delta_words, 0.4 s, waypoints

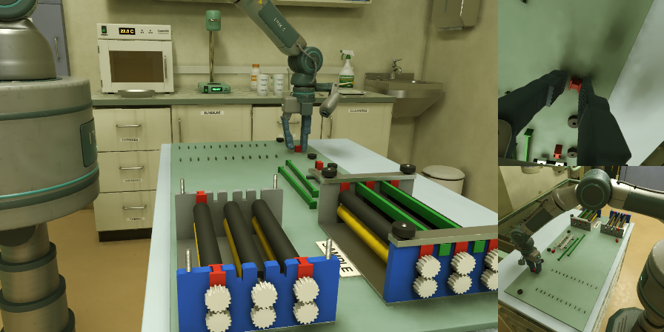R 159 268 1130, 1 100 0, 99 -1 14, 23. Base. Camera 296, 0 28 96, 100 -1 0

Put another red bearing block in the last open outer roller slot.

R right 0 tipaway 0 close 11 B500500500
